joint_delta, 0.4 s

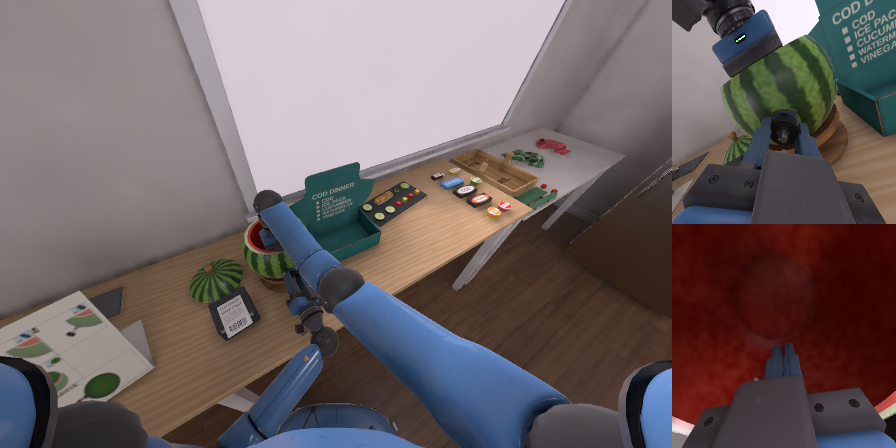R joints -39 58 43 1 -105 9, 568 183 156, -6 -3 -100, 50 -87 0, 4. L joints -40 -11 105 -88 -70 46, 495 143 139, 87 50 0, 38 -67 -64, 35. Torso joints 715. Base. Camera 112 1 782, 70 0 -72, 0 -100 0

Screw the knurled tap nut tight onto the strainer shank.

R500499501500499500503 L501501498498501002494 B500500500
